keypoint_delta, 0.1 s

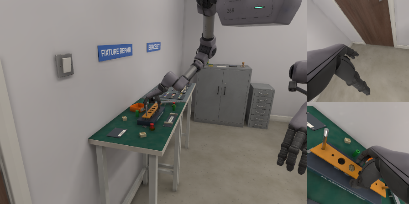R -2 419 1178, 0 100 0, -96 0 29, 56, tips 15 12 124, 24 82 125, 5 83 125, -11 40 66, -27 38 59. L 351 270 431, 0 100 0, 79 0 62, 96, tips 15 12 123, 26 -105 124, 5 -106 125, -16 -106 122, -40 -102 103. Base. Camera 476, 0 30 95, 100 -1 0

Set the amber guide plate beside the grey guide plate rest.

R500500500496500501505500499t500502500i500498500m500499500r500500499l500500500 L500500500 B500500500
